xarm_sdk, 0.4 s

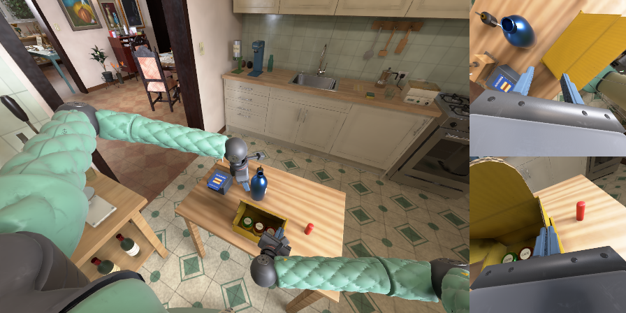R 514 -52 899, 90 -22 -39, -26 -96 -7, 2. L 615 131 1036, 17 -20 -97, -94 -33 -9, 54. Base. Camera 142 29 1624, 70 23 -67, 31 -95 0
right.set_servo_cartesian([514.1, -52.5, 898.9, -170.1, -66.7, -24.3])
right.set_gripper_position(17)
left.set_servo_cartesian([615.0, 131.3, 1036.4, -174.5, -14.1, -71.9])
left.set_gripper_position(414)
base.move(0.0, 0.0, 0.0)

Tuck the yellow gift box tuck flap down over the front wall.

right.set_servo_cartesian([514.6, -53.2, 898.2, -169.9, -66.6, -24.6])
right.set_gripper_position(23)
left.set_servo_cartesian([584.9, 50.6, 1014.5, -181.9, -2.3, -94.1])
